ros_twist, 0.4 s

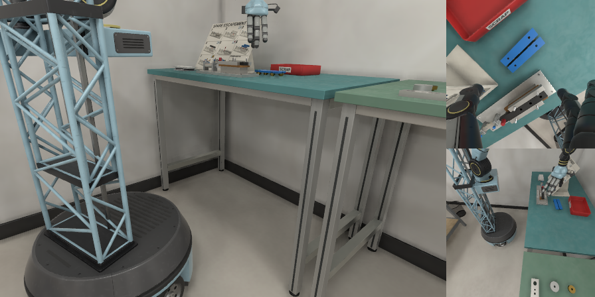R 655 -277 992, 2 0 -100, -87 -49 -1, 152, tips 0 -89 176, 30 125 157, 0 87 178, -30 123 158. Base. Camera -510 -825 951, 80 49 -35, 53 -85 1

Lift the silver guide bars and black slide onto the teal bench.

twist: {linear: {x: -0.090, y: 0.110, z: -0.002}, angular: {x: 0.00, y: -0.01, z: -1.26}}
gripper: {position: 0.152}
thumb: {thumb_x: 0.000, thumb_y: 0.000, thumb_z: 0.000}
index: {index_x: 0.000, index_y: 0.000, index_z: 0.000}
middle: {middle_x: 0.000, middle_y: 0.000, middle_z: 0.000}
ring: {ring_x: 0.000, ring_y: 0.000, ring_z: 0.000}
cmd_vel: {linear: {x: 0.000, y: 0.000}, angular: {z: 0.000}}
